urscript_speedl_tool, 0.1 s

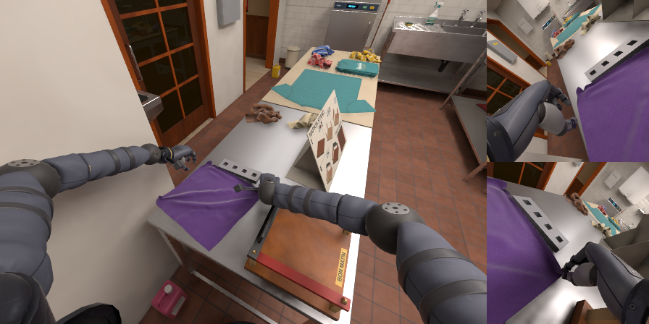R 85 669 498, 3 99 17, 13 -17 98, 0, tips 13 43 125, 20 51 126, 6 45 63, -10 43 56, -22 42 51. L -231 621 605, 11 98 18, -50 21 -84, 17, tips 15 -25 124, 15 -69 125, 6 -44 74, -10 -40 66, -22 -40 60. Base. Head 14 45. Camera 693, 0 71 71, 100 0 0

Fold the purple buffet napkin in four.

speedl(in_tool([0.000, 0.000, 0.000, 0.00, 0.00, 0.00]), a=5) # right
rq_move(255) # right
set_thumb([0.000, 0.000, 0.000]) # right
set_index([0.000, 0.000, 0.000]) # right
set_middle([0.000, 0.000, 0.000]) # right
set_ring([0.000, 0.000, 0.000]) # right
set_little([0.000, 0.000, 0.000]) # right
speedl(in_tool([0.016, -0.056, 0.023, 0.04, -0.03, -0.04]), a=5) # left
rq_move(224) # left
set_thumb([0.000, -0.020, 0.000]) # left
set_index([0.000, 0.023, 0.000]) # left
set_middle([0.000, 0.000, 0.000]) # left
set_ring([0.000, 0.000, 0.000]) # left
set_little([0.000, 0.000, 0.000]) # left
set_base([0.000, 0.000, 0.00])
set_head([0.00, 0.00])
